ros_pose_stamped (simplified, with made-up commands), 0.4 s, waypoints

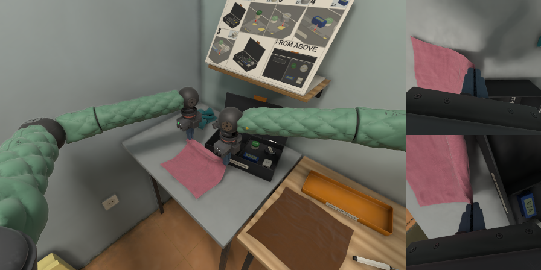R 683 131 92, 0 0 -100, 91 -42 0, 3. L 778 333 91, 0 0 -100, 91 -42 0, 2. Base. Head 20 39. Camera 146 34 675, 72 27 -64, 35 -94 0
right_pose: {position: {x: 0.6833, y: 0.1311, z: 0.0916}, orientation: {x: 0.842, y: 0.539, z: -0.002, w: 0.001}}
right_gripper: {position: 0.0027}
left_pose: {position: {x: 0.7784, y: 0.3333, z: 0.0906}, orientation: {x: -0.843, y: -0.537, z: -0.002, w: 0.000}}
left_gripper: {position: 0.0023}
base: {forward: 0.0000, left: 0.0000, turn_left: 0.000}
head: {pan: 0.355, tilt: 0.679}

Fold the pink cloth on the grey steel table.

right_pose: {position: {x: 0.6746, y: 0.1357, z: 0.0939}, orientation: {x: 0.842, y: 0.539, z: -0.002, w: 0.002}}
right_gripper: {position: 0.0055}
left_pose: {position: {x: 0.7698, y: 0.3383, z: 0.0936}, orientation: {x: -0.843, y: -0.537, z: -0.003, w: 0.000}}
left_gripper: {position: 0.0036}
head: {pan: 0.356, tilt: 0.676}
